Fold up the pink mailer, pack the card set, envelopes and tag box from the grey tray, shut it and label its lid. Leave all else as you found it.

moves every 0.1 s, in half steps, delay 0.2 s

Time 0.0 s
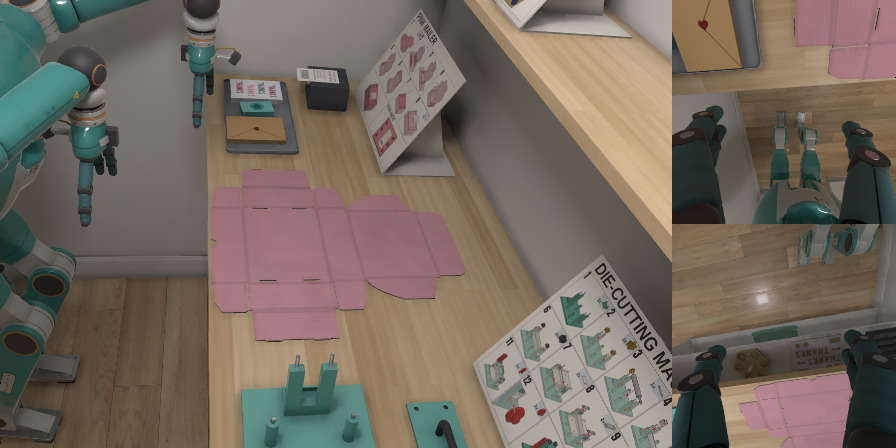C538 R416681488501600499496501600126t500425646i512574647m488574647e383639423 L447686581500600500504500400126t500575645i512426647m488426647e417639648

hold
R500494500 L500494500
R500480500e503492501 L500478500e502498499
R498464501501500497500e504484499 L500460500501500497500e502492496
R497450499e504474499 L498448501e498478494
R497442499e505466504 L497440499e493464493
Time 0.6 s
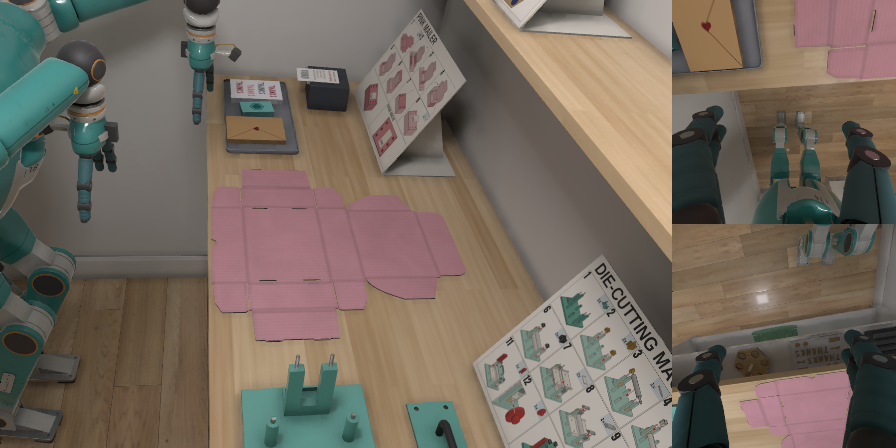C538 R416679488501600499496501600126t500425646i512574647m488574647e383639423 L447684581500600500504500400126t500575645i512426647m488426647e417638648

R500452500e502466503 L497452499500500500500e491462494
R500462500499500498500e499470503 L500460500e489466495
R500462500e498470501 L500462500e487464495
R498456501e497466502 L500456500501500497500e483458493
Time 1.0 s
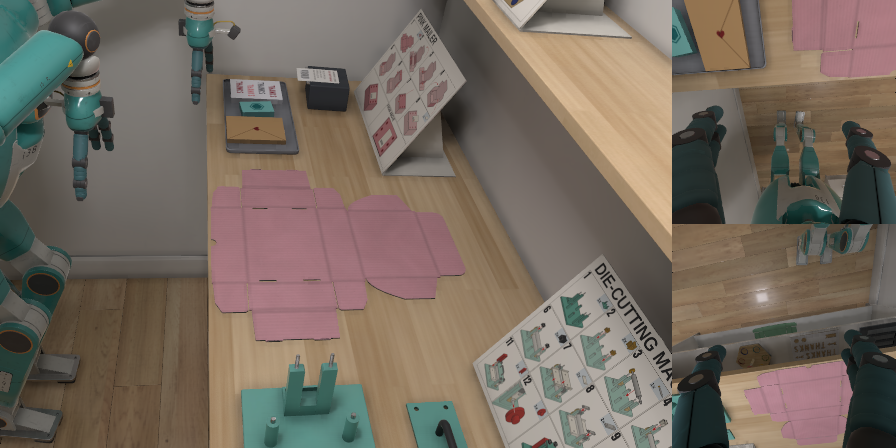C538 R416667488502600500496501600126t500425646i512574647m488574647e384632424 L446671581501600500504500400126t500575645i512426647m488426647e416632647

R498458501e495466503 L499456498e480456492
R500462500e495470506 L500462500500500500500e479458490
R502474499499500503500e495480506 L501478502499500503500e478466489
R504490499501500504500e497492507 L503496501501500504500e479480488
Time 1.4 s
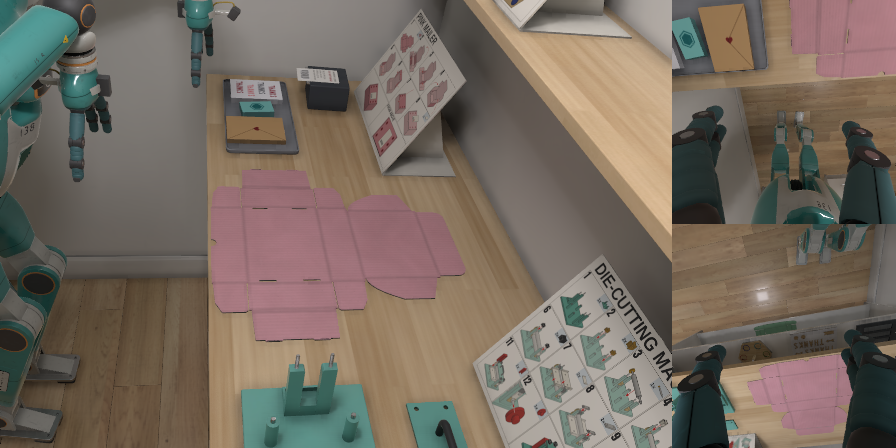C538 R416658488503600499496501600126t500425646i512574647m488574647e383625425 L447662581503600500504500400126t500575645i512426647m488426647e413623645

R504504499e502506506 L504508499501500504500e492498491
L502512499499500503500
hold
R498492501499500498500
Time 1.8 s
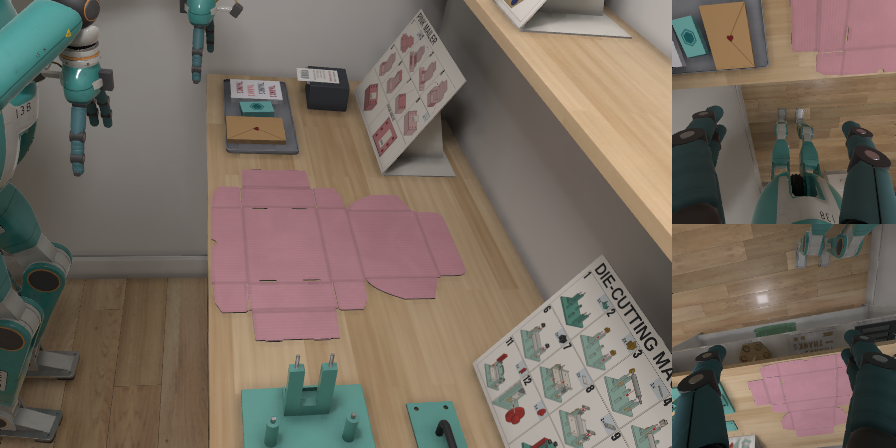C538 R416655488501600500496500600126t500425646i512574647m488574647e383622426 L447659581500600501503501400126t500575645i512426647m488426647e409618643

hold
hold
B500497501
B501492502
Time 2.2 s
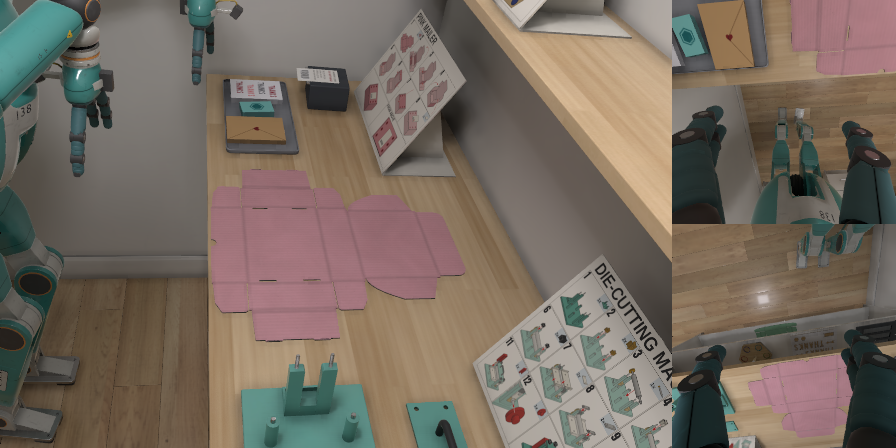C538 R416656488501600499496501600126t500425646i512574647m488574647e383623426 L447660581499600500504500400126t500575645i512426647m488426647e409619643

B502488503
B502484504
B503480505
L500498500 B504476506
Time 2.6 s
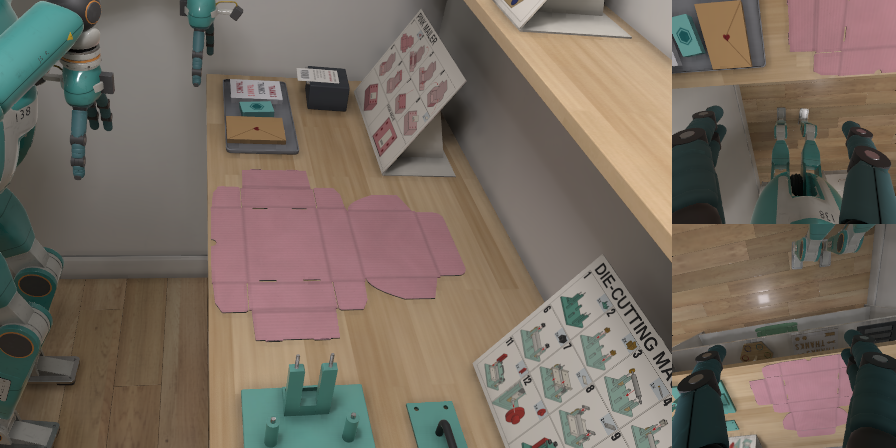C538 R417656485501600499495501600126t500425646i512574647m488574647e384623424 L447660578500600500504500400126t500575645i512426647m488426647e409619641

B504473507
B504470507
B504467508
B505465509
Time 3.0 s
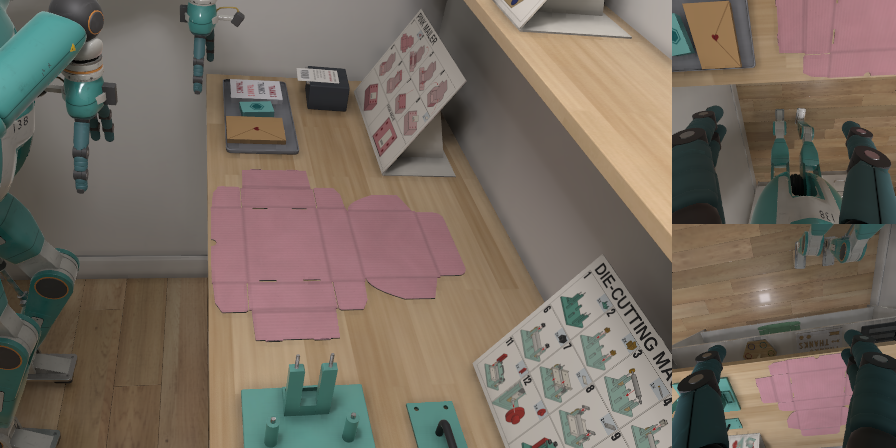C538 R421656476501600499493501600126t500425646i512574647m488574647e389623415 L449660570499600500506500400126t500575645i512426647m488426647e409619632

B505464509
B505463509
B506462509
R500500500 B506462510
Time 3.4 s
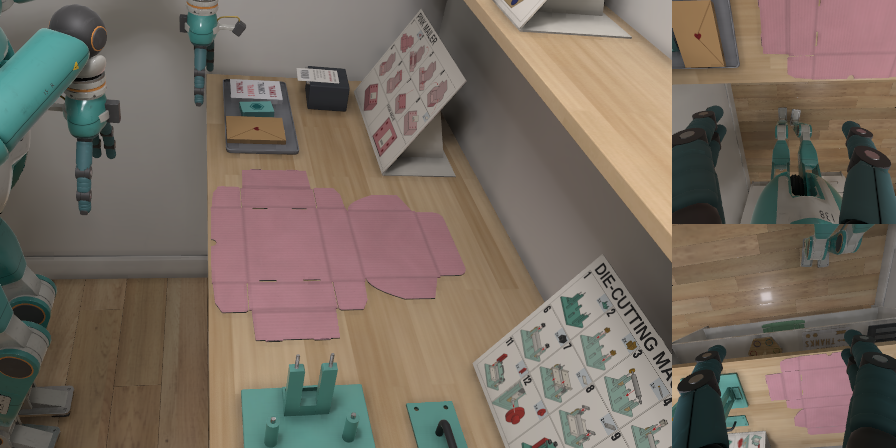C538 R425656463501600499491501600126t500425646i512574647m488574647e395623401 L451660558500600500509500400126t500575645i512426647m488426647e410619619

B505463509
B505464509
B505466509
B505468508
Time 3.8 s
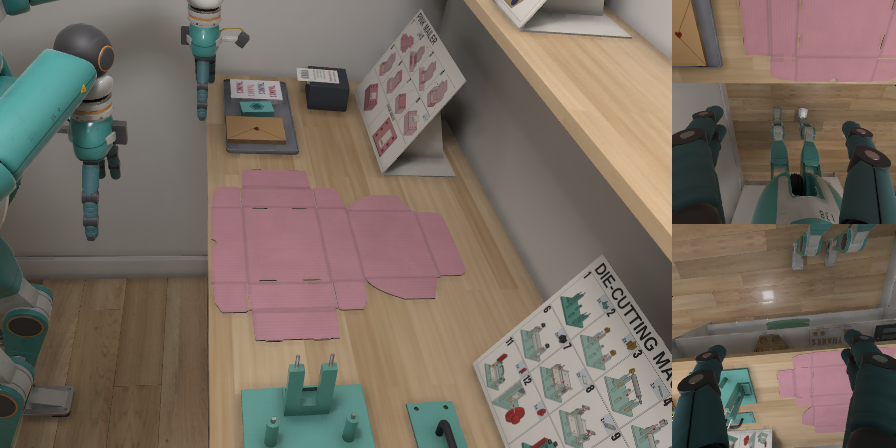C538 R431656449501600499488501599126t500425646i512574647m488574647e402623387 L454660545499600500512500401126t500575645i512426647m488426647e411619605

B504470507
B504472507
B503476506
B503480505
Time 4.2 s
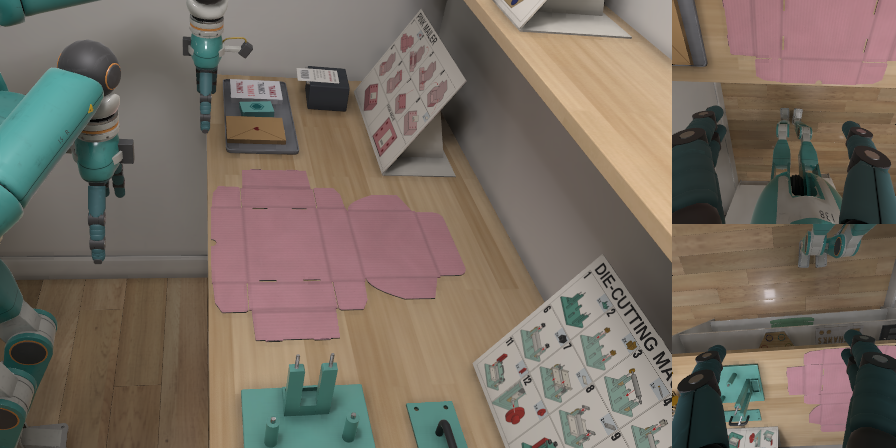C538 R436656438501600499486501599126t500425646i512574647m488574647e409623375 L457660534499600500514500401126t500575645i512426647m488426647e413619593

B502484504
B502488503
B501492502
hold
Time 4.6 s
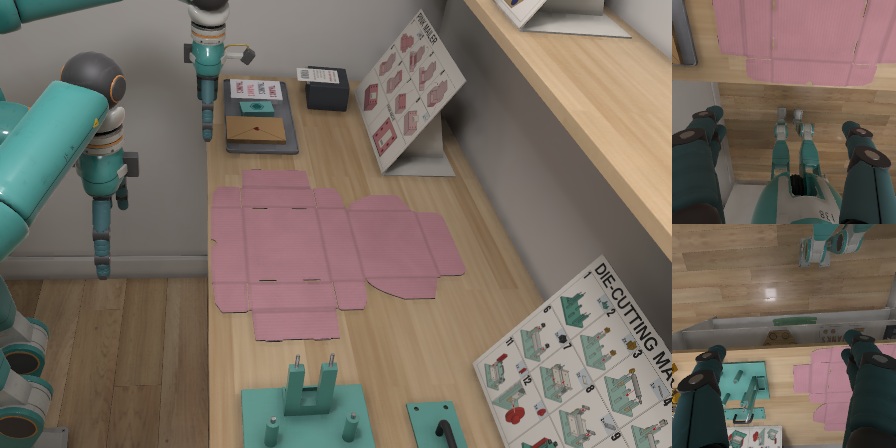C538 R439656431501600499484501599126t500425646i512574647m488574647e414623367 L459660528499600500515500401126t500575645i512426647m488426647e414619585

hold
hold
hold
hold
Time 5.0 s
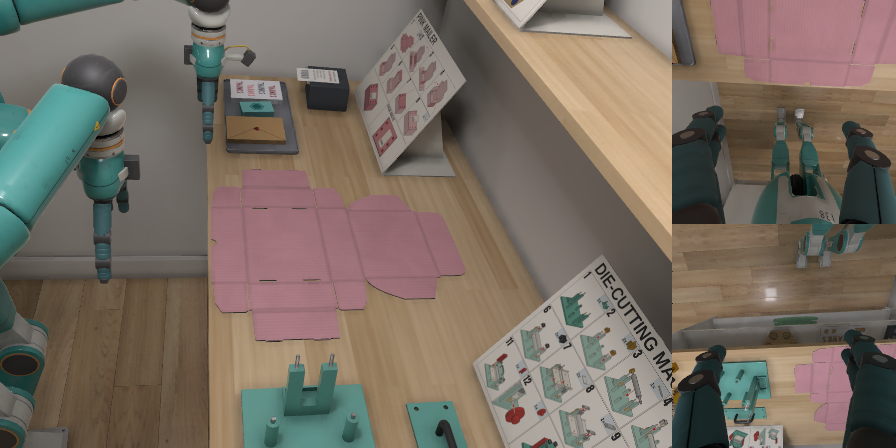C538 R440656431501600499484501599126t500425646i512574647m488574647e415623365 L459660527500600500516500401126t500575645i512426647m488426647e414619584

hold
L499500498
L498504494496500501500
L500508486490500502500
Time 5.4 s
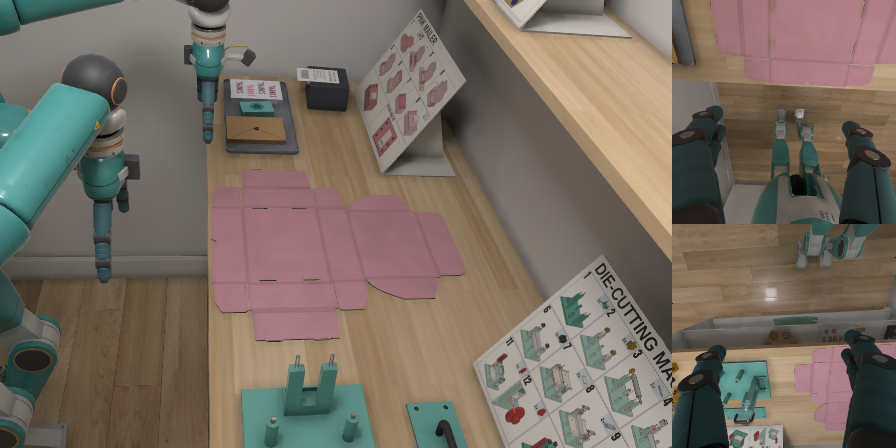C538 R440656430501600499484501599126t500425646i512574647m488574647e415623365 L459660527500600500516500401126t500575645i512426647m488426647e414619584

L498512477482498505500
L497514468476498507500e497516507
L495514462470496509500e497516509
L495512455464494511500e498524511
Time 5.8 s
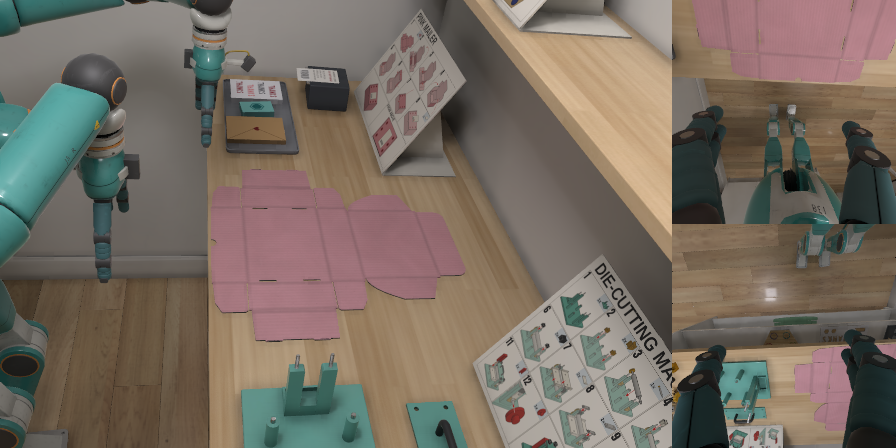C538 R440656430501600499484501599126t500425646i512574647m488574647e415623365 L458662523497599490517491402126t500575645i512426647m488426647e414621584

L497510446457492512500e498534511
L501502441452488511500e495536513
L504494439447484515500e493538515
L508486441441480517500e491544516
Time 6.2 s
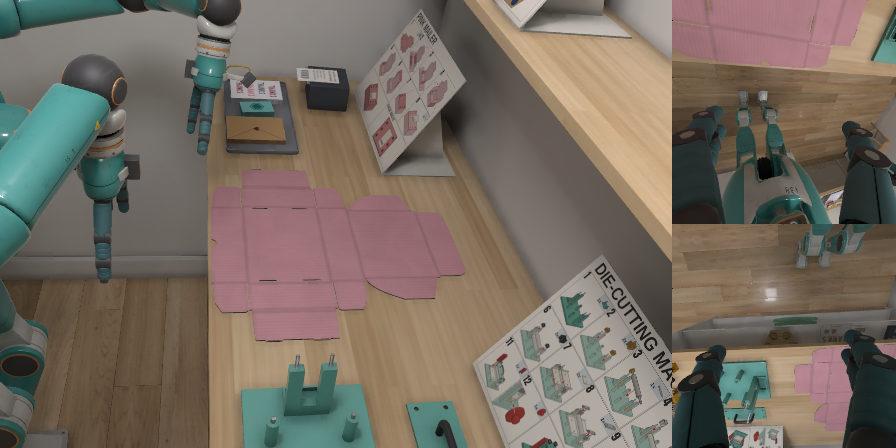C538 R440656431501600499484501599126t500425646i512574647m488574647e415623365 L457664511490592463523466409126t500575645i512426647m488426647e414626586

L518474446439474518500e488548518
L530464455436468520500e486550519
L542460466433464522500e484554519
L559450483431458523500e479554519
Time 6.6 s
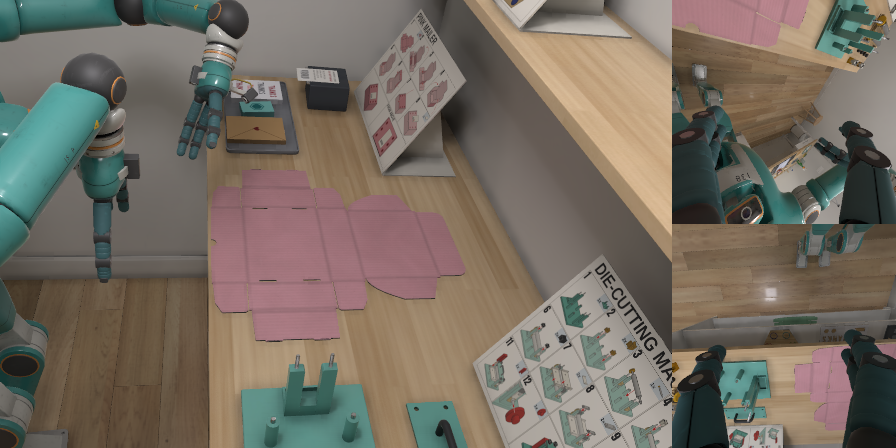C538 R440655431501600499484501599126t500425646i512574647m488574647e414623365 L460659498490566426543436437126t500575645i512426647m488426647e412635589

L574448505432452528500e478554518
L588456529432448532500e476556519
L599464551433444534500e475552517
L607480570439440538500e475546513
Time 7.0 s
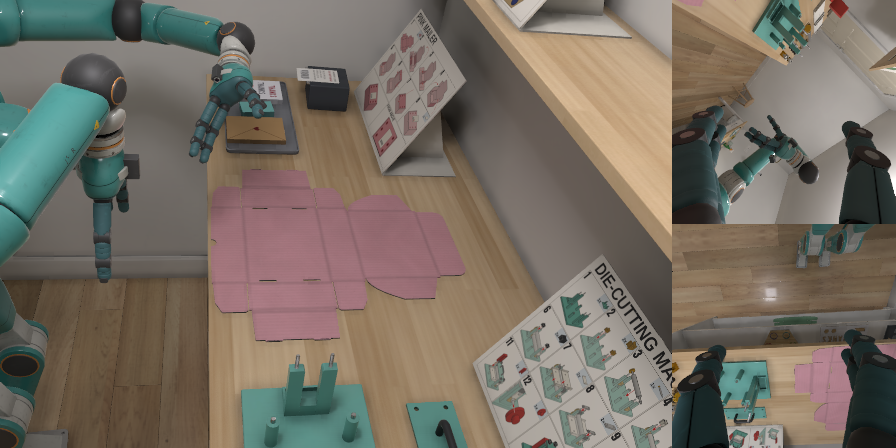C538 R440656431501600499484501599126t500425646i512574647m488574647e414623365 L475648495511522403569428492126t500575645i512426647m488426647e408646593

L610498582444438541500e478538510
L608520586450438544500e485530506
L601546583458440548500e493520500
L589558572466444550500e501504497
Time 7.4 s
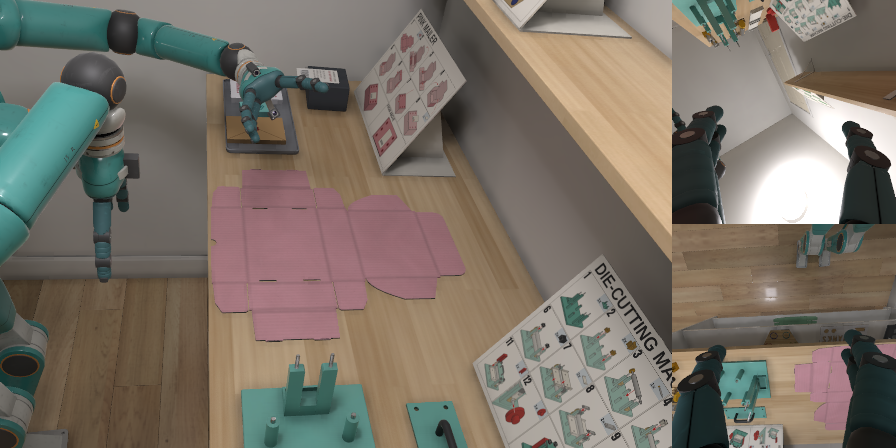C538 R440656431501600499484501599126t500425646i512574647m488574647e414623365 L499644511552490415576461552126t500575645i512426647m488426647e403655596

L575574555478450552500
L559584539488456552500
L542584529496460551500e523468487
L525584526505462553500e524458486
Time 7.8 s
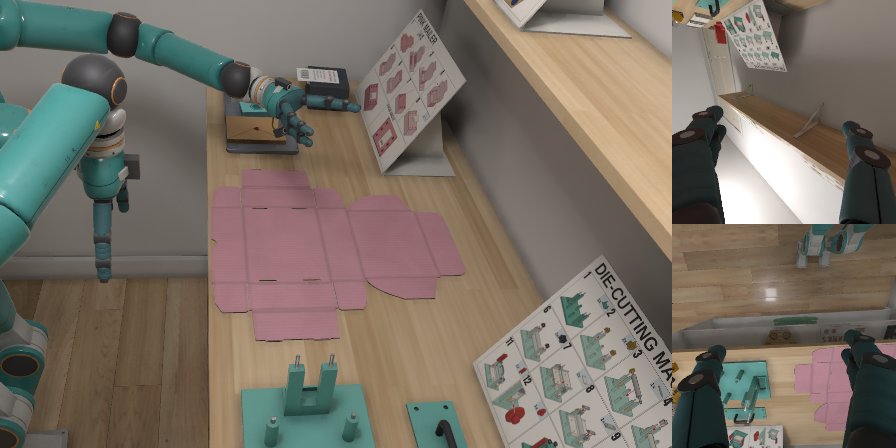C538 R440656431501600499484501599126t500425646i512574647m488574647e415623365 L518658527583501445555501583126t500575645i512426647m488426647e403656595

L509582528512464555500e524446486
L495568535515466553500
L480558545520468550500
L470544552522468546500e515434490
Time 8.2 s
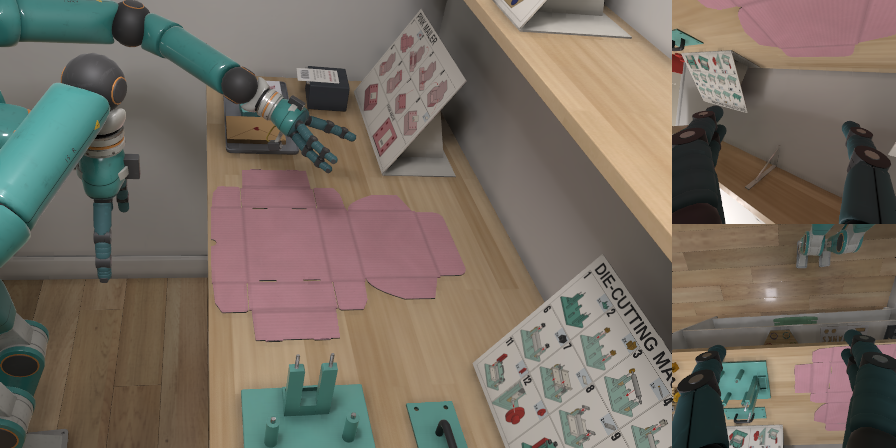C538 R440655431501600499484501599126t500425646i512574647m488574647e415623365 L522677534588536470527513595126t500575645i512426647m488426647e408648592

L462530558521468541500e512432489
L458518563522468538500e508436490
L454506563521468534500e505440489
L450500561522470531500e503446491
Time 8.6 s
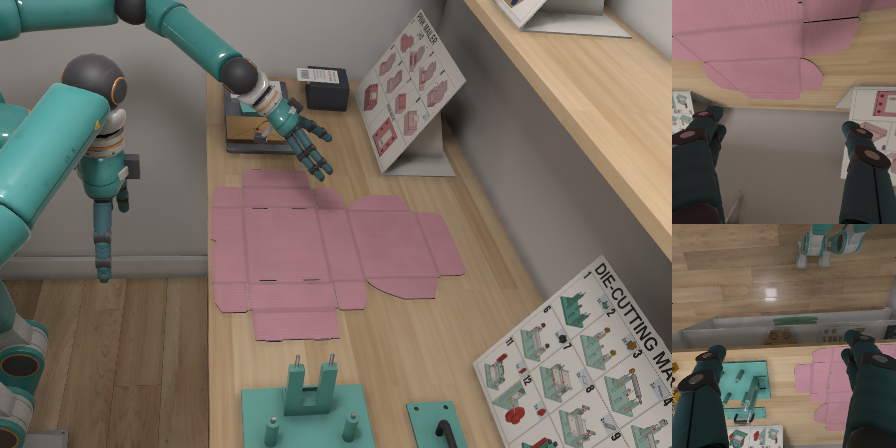C538 R440655431501600499484501599126t500425646i512574647m488574647e415623365 L515687547576565498500502600126t500575645i512426647m488426647e411635591

L451492559521472527500e500450493
L454490554519476524500e498458494
L458486548514478520500e497462492
L462486541513480518500e495468493
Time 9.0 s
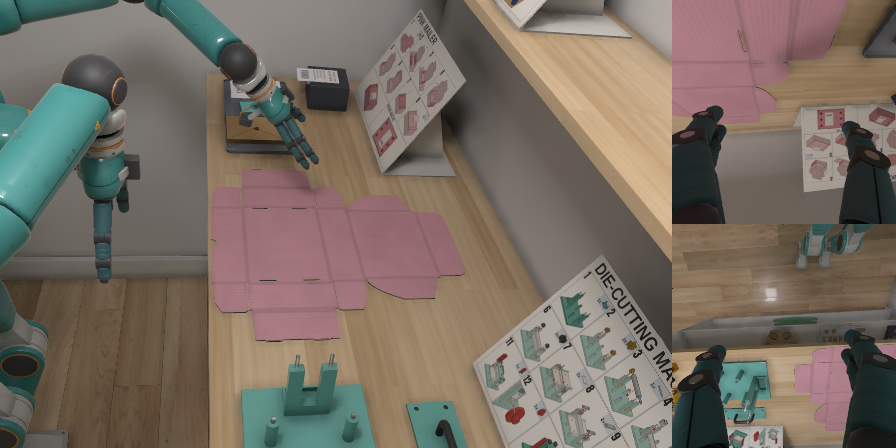C538 R440656431501600499484501599126t500425646i512574647m488574647e415623365 L504686561558578524480484597126t500575645i512426647m488426647e411623589

L467488533512484514500e498474494
L474494525510488510500e499484496
L484490519506492508500e499486498
L490494510503494505500
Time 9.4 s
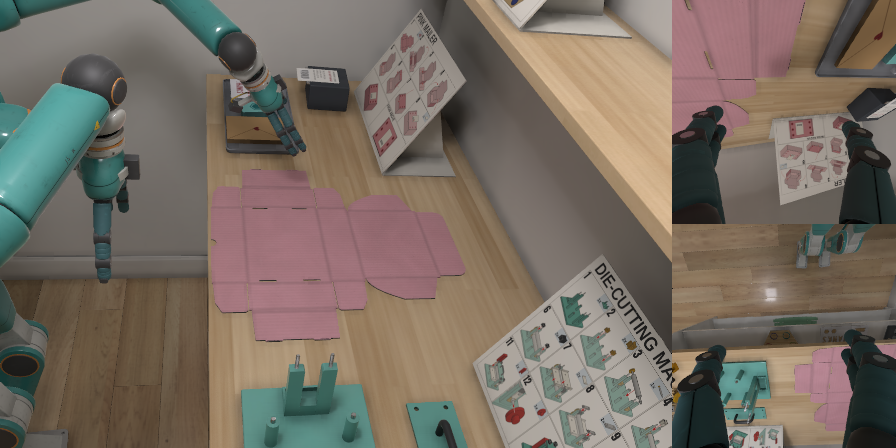C538 R440656431501600499484501599126t500425646i512574647m488574647e415623365 L495684570544581539470473591126t500575645i512426647m488426647e411616588

hold
hold
hold
hold
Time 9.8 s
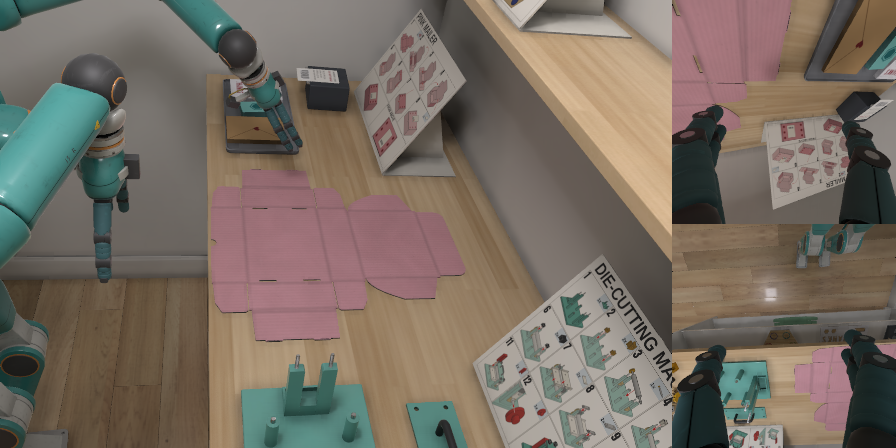C538 R440655431501600499484501599126t500425646i512574647m488574647e415623365 L493683572541581542468470590126t500575645i512426647m488426647e410614588

hold
R539516514496502491500t500504500i500496500m500496500e516492516 L507508503499500498500t500496500i500504500m500504500
R578532529493502483500t500512500i500488500m500488500e533488533 L512516504499502496500t500488500i500512500m500512500
R594538534491502480500e544500543 L515520504t500488500i500512500m500512500
R594538534490504478500t500510499i500490499m500490499 L514520503501500497500t500490500i500511500m500511500
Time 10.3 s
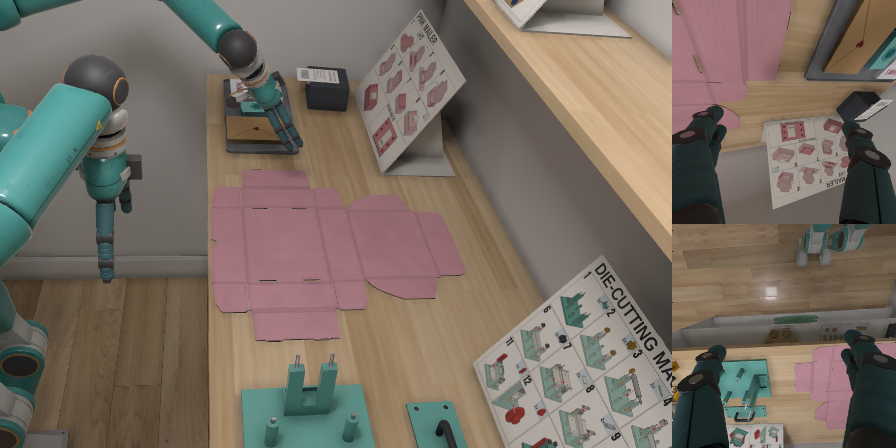C538 R443657432504600498485502599126t500426646i512572647m488572647e416623367 L494683572541581542468470590126t500574646i512427647m488427647e411614588

R593538533491504477500t500507500i500489500m500489500 L514518503499500496500t500493500i500511500m500511500
R593536533491504477500t500506500i500489500m500489500 L516514501500500493500t500495500i500511500m500511500
R593538533491504477500t500506500i500488500m500488500 L514516503t500495500i500511500m500511500
R594538534491504477500t500506500i500489500m500489500 L514520503499502496500t500494500i500511500m500511500
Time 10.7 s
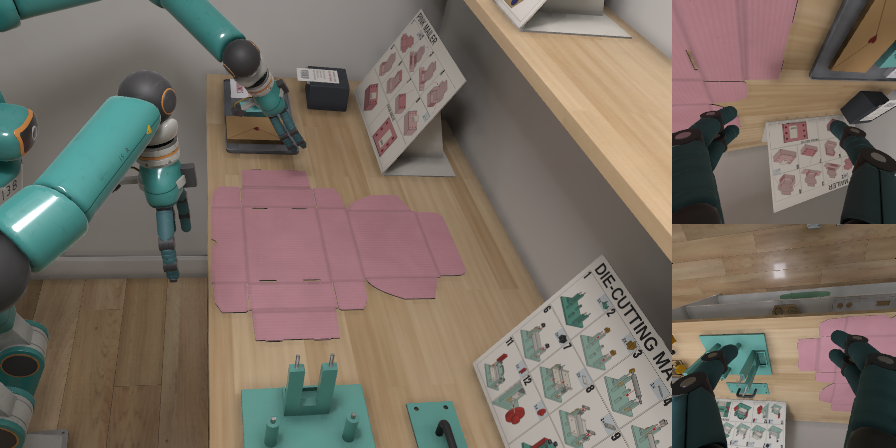C538 R464665439518598491488511599100t500440646i512558647m488557647e426625377 L497687573544580541467471590100t500560646i512443647m488443647e412617587

R594538534491502477500t500507500i500488500m500488500 L514518503499502496500t500492500i500511500m500511500
R593538533490502478500t500508500i500488500m500488500 L514518503499500496500t500491500i500511500m500511500
R593538533491504477500t500509500i500488500m500488500 L516518501499500496500t500491500i500512500m500512500
R593538533490504475500t500509500i500488500m500488500 L514518503499500496500t500491500i500512500m500512500
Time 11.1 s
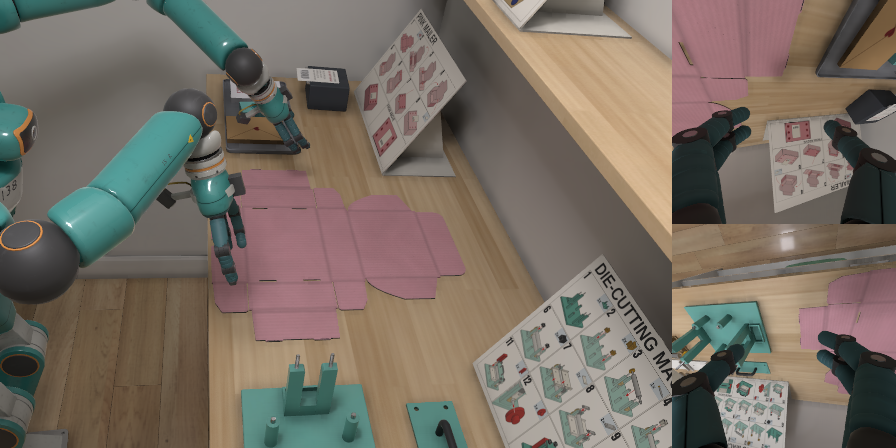C538 R484673446533593484493519598079t500447646i512543647m488543647e434631388 L500691573547579541467473590079t500553646i512456647m488456647e413620586

R593540533491502477500t500509500i500488500m500488500 L514518503501502494500t500492500i500512500m500512500
R590542532494502477500t500510500i500489500m500489500 L514516503t500492500i500512500m500512500
R583554525497502478500t500512500i500494500m500494500 L514518503501500497500t500489499i500506499m500506499
R574566519500500478500t500512500i500496500m500496500 L514518503499500496500t500488499i500505499m500505499
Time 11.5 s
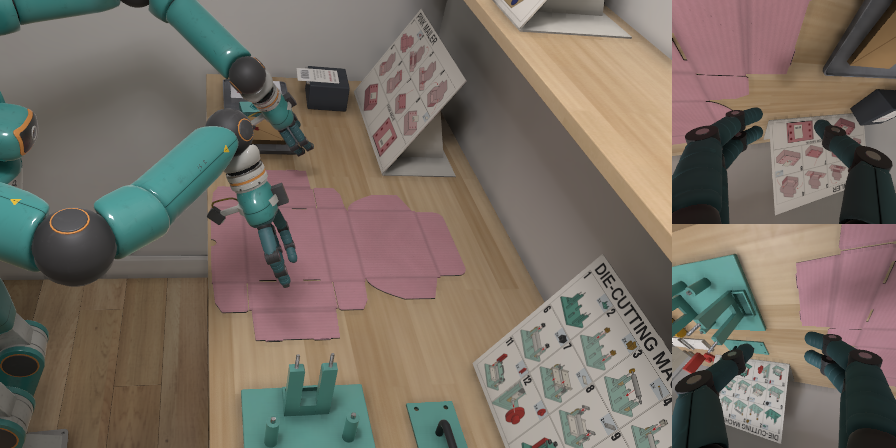C538 R505681453546586477499526596054t500458646i512529647m488529647e440636402 L503695574550577541466474590054t500542646i512470647m488470647e414623585

R567578512502498479500t500513500 L514520503499500496500t500488500
R557578509504498481500t500505499i500494499m500494499 L514516503499500496500t500498500i500503500m500503500
R535552505504498488500t500503500i500499500m500499500 Lt500493498i500508498m500508498
R513520501t500502500 L503502501t500497499i500499500m500499500
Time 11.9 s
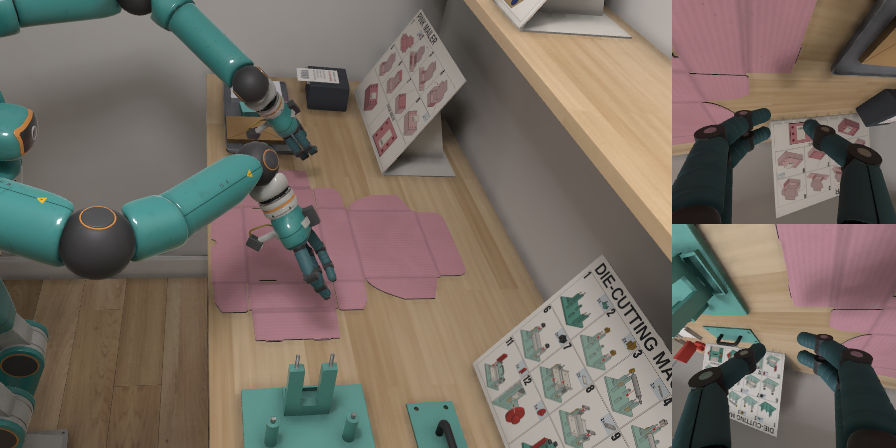C538 R522694458558578476503527596032t500473646i512522647m488522647e442645412 L507699574551575541466475590033t500528645i512478646m488478646e415627583

R502502499 Lt500491498i500503499m500503499
Rt500502500 Lt500499501i500497501m500497501
Lt500499500i500501500m500501500
Lt500501501i500497501m500497501
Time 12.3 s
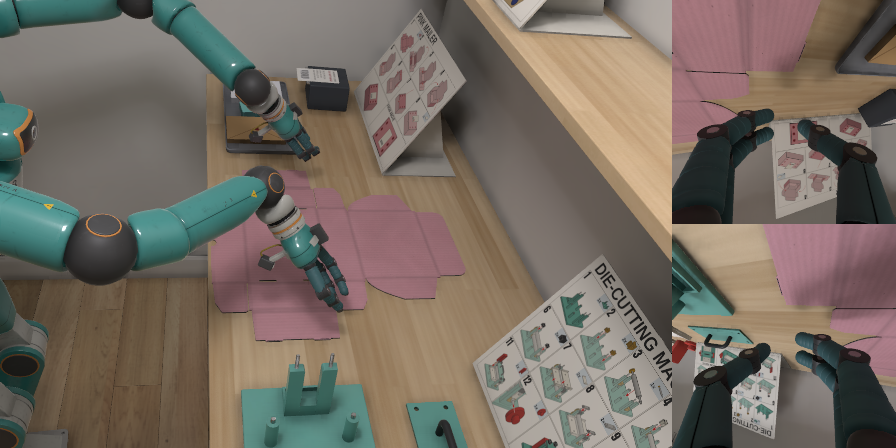C538 R526700458562575478504525597027t500477646i512521647m488521647e442649415 L508700574552575540466475591024t500523644i512481646m488481646e416628583

R508506504501500497500 L504510502501500497500i500498501m500498501
R520520508501498494500 L511526509501500494500
R530530511503496493500 L517540515500498493500
R534532513504496492500 L521542517499498491500
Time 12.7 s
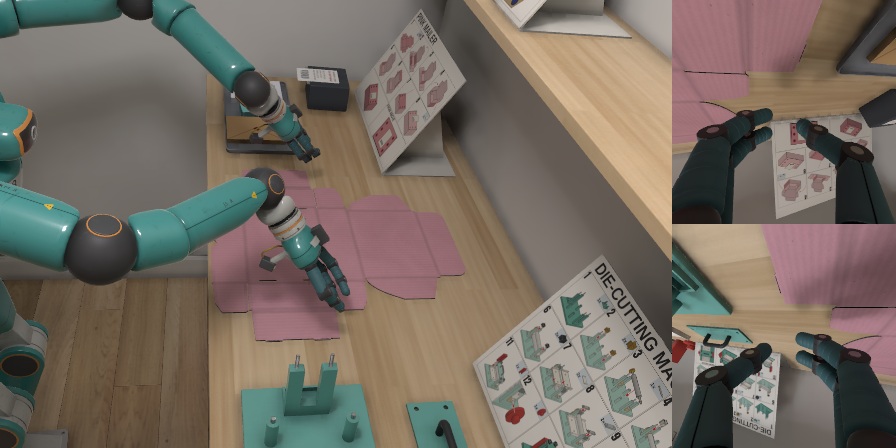C538 R527701459563574478504525597026t500478646i512521647m488521647e442649415 L508701574553574541465475591025t500522645i512480646m488480646e416629583

R527530511503496493500 L518538512500500493500
R517530507501496494500 L513536508501500494500
R511528505501498494500 L509530506501500494500
R507528503 L504528502499500496500
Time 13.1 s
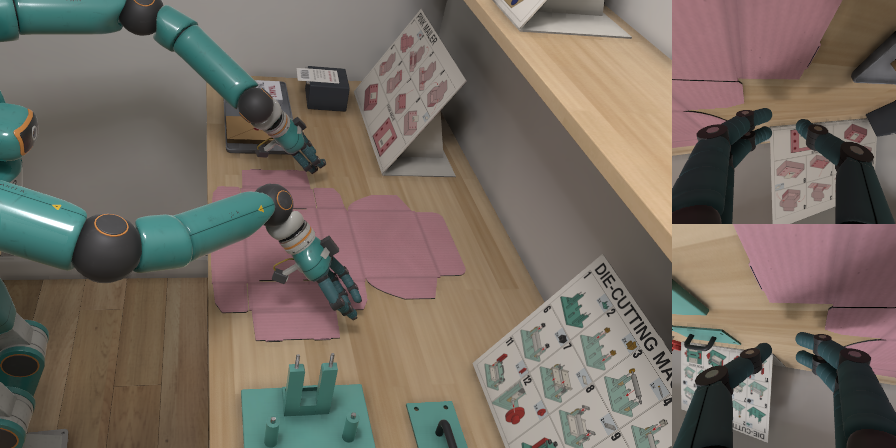C538 R533707461567572481503523597026t500478646i512521647m488521647e442653420 L512709577556572541463478590026t500522645i512479647m488479647e417636581

R504522499501500497500 L501524502e503510493
R500518500 L502520499
R499516498 L502514499
R500514500 L500514500
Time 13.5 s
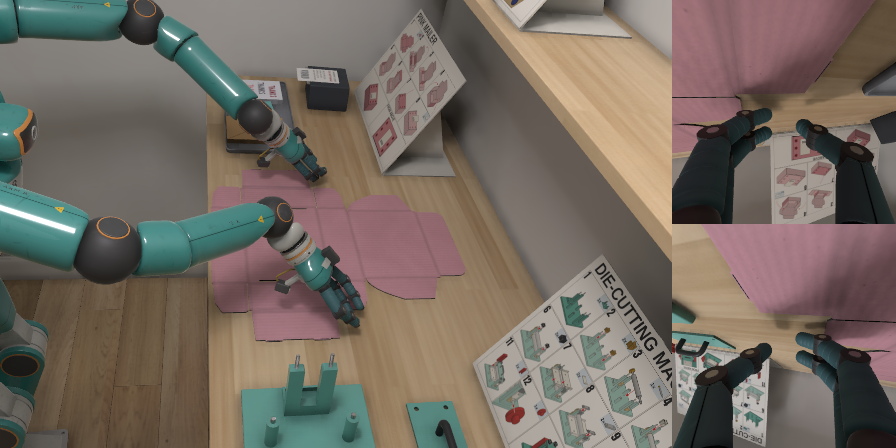C538 R535714462569570482502522598026t500478646i512521647m488521647e441656423 L513716578559570541463478590026t500522645i512479647m488479647e417640579

R500512500 L500512500
R500506500
hold
hold
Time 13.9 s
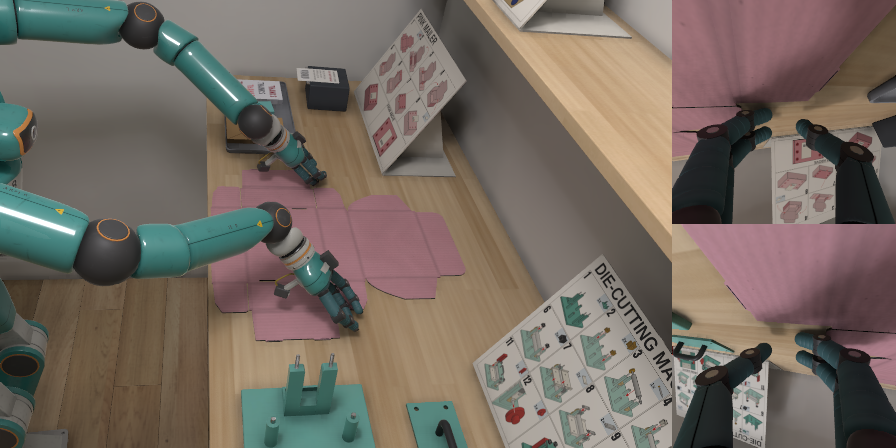C538 R535716462570570483503522598026t500478646i512520646m488521647e441658424 L513718578559570541463479590026t500522645i512479647m488479647e418642578

R499510498i500502501 L501508502
R499514498i500503501 L501512502i500499500
R499514498 L499512503
Ri500504501
Ri500505502 Li500497502
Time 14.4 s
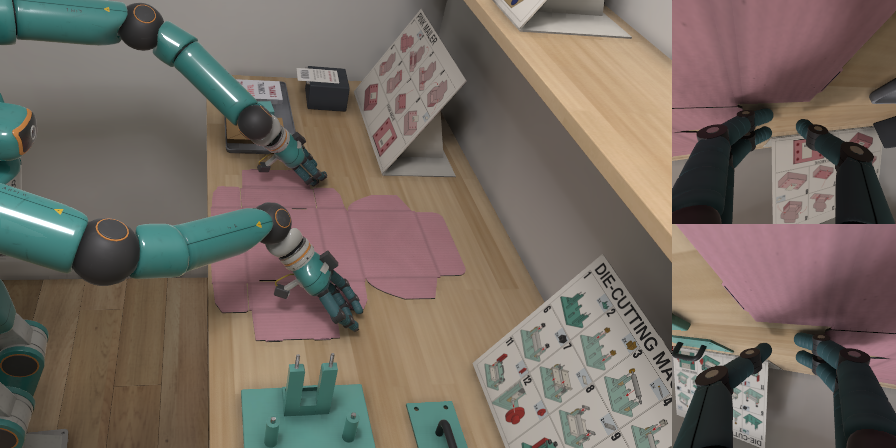C538 R535716462570569483502521598025t500478646i512519646m488521647e440658424 L514719578559570541463479590025t500522645i512480646m488479647e418643577

Ri500506502
L497510502i500496502
R489510495i500507503 L490508502i500496502
R481508494498500504500 L483506500501500504500i500496502
R478506493497500507500i500508503 L479506498i500495502
R477506494497502507500i500508503 L475504495502500506500
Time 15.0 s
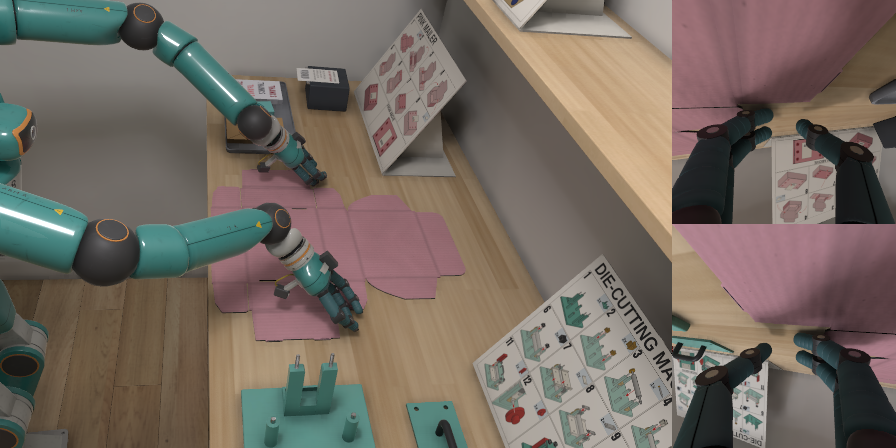C538 R535716462570569483503521598025t500478646i512519645m488521647e440658423 L513719578559570540463479590025t500522645i512480646m488479647e417642578

R462506495495502511500i500508502 L461504493501498512500i500495502
R445506492494502516500 L445504492500498517500i500495502
R435506491492502520500 L437504490502498520500
R434506489492502520500e500488476 L436506488500498522500e491474516
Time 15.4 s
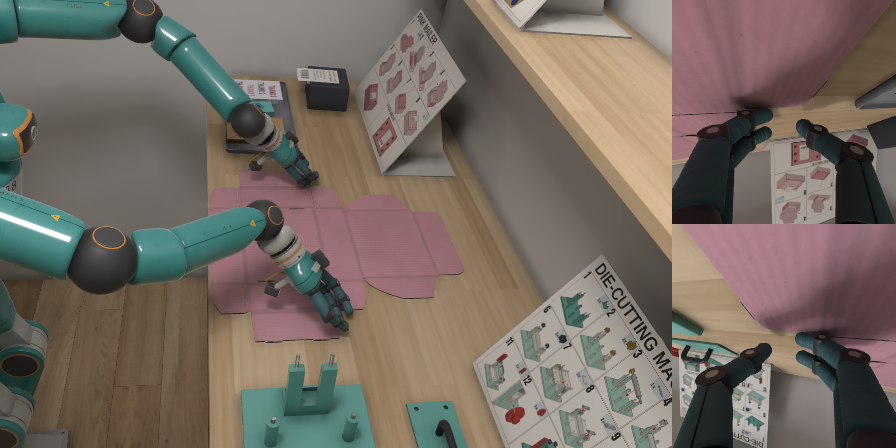C538 R530715461567572481503523597026t500478646i512521647m488521647e440658419 L508718577556572541463478590025t500522645i512480646m488479647e416640582

R434508489492502520500 L436506488500498522500
R434508489492504520500 L434506489500498522500i500495501
R433508491492502520500 L434508489500498522500
R437508490492502520500 L437508490499498520500
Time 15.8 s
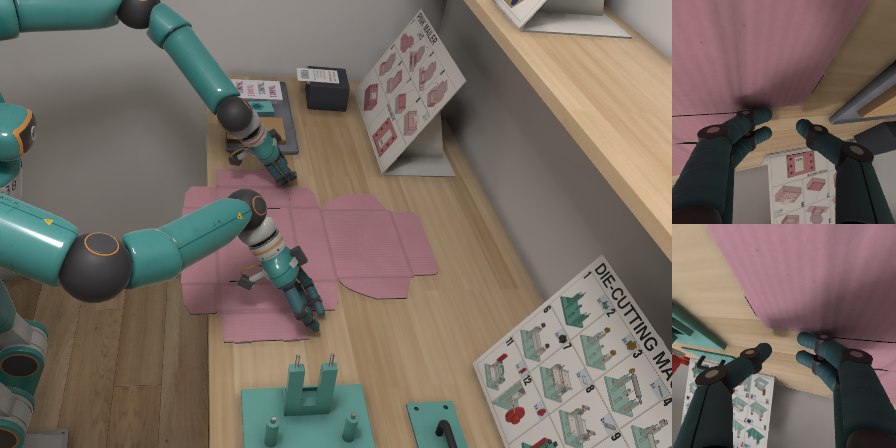C538 R516715459557579477501528596027t500478646i512522647m488521647e440656413 L494718575545579542465472590026t500522645i512479647m488479647e414634586

R453508491494502516500 L454508493499498516500
R472508495495500511500i500505502 L471508496500500510500
R486508497497500507500i500504502 L484508499500500507500
Li500494502
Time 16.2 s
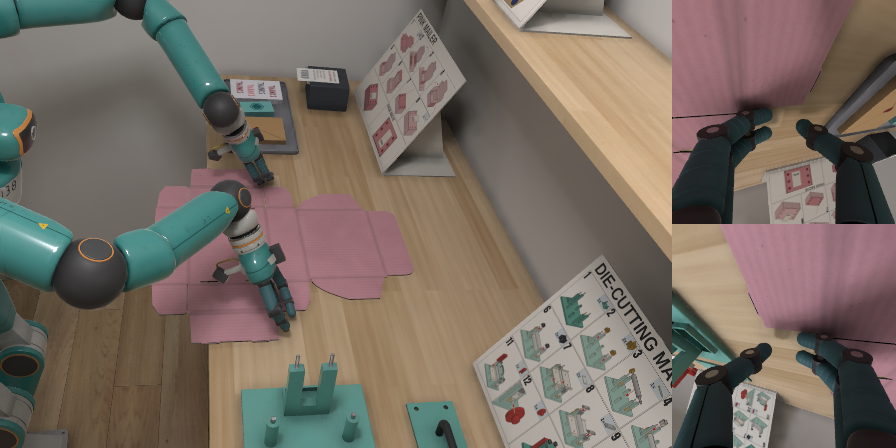C538 R504715457547584473499532595027t500478646i512522647m488521647e440655409 L482718573535584542467469589025t500522645i512479646m488479647e412632589

hold
L497508499501500502500
R498506497t500496500i500508501m500504500 L498504501t500505501i500489502m500495500
R502494499t500488500i500518500m500512500 L501486502t500513501i500479501m500487500
R503480501t500480500i500527499m500520500 L508466502498500501500t500521500i500470500m500480500
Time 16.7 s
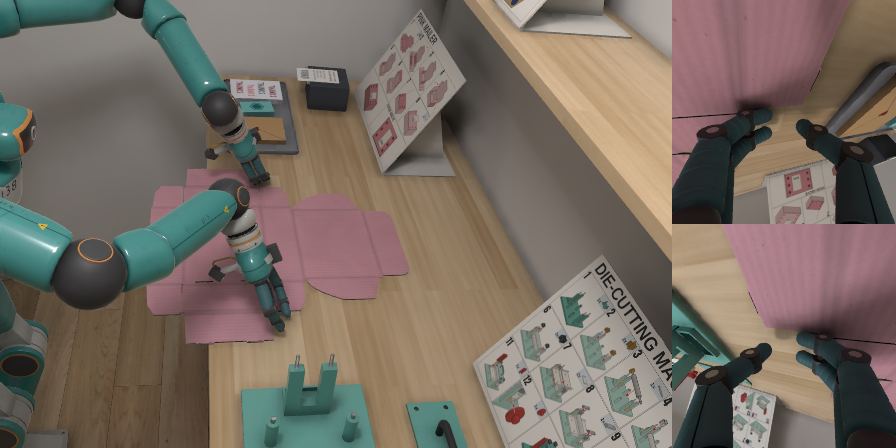C538 R503715457546585472498532595027t500478646i512522647m488521647e440655409 L481718572533585542468468589025t500522645i512480646m488479647e412631589

R502470506t500476500i500535498m500525500 L514460500491498497500t500525500i500465497m500475500
R496472508503500501500t500478499i500524498m500523499 L516468499483496493500t500525499i500477498m500475499e487478516
R480480516507500503500t500486499i500509499m500515499 L515480497474496491500i500490499m500483499
R465488524509498503500i500499500 L515486497469496490500i500499500
